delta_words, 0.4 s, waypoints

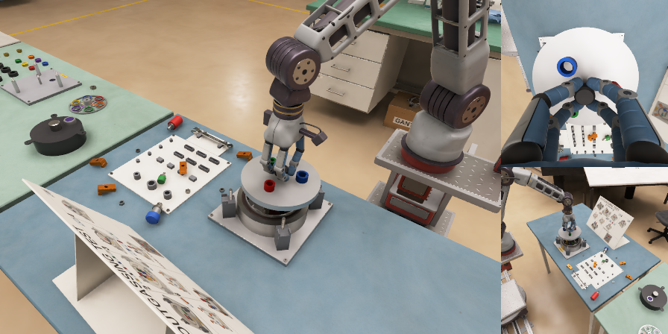R 82 502 591, 0 100 1, -61 1 -79, 4, tips 19 -9 146, 18 11 146, -18 9 145, -18 -8 146. Base. Camera 665, 2 64 77, 100 -2 0

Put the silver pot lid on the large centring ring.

R left 12 down 16 away 18 ccw 1 close 4t499514493i501477488m501481490r501522488 B500500500
